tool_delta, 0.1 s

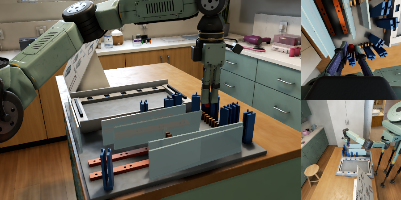R 151 269 703, 0 100 0, -10 0 99, 19. Base. Camera 405, -1 37 93, 100 3 0

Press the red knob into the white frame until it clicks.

R542512484501500496481 B500500500
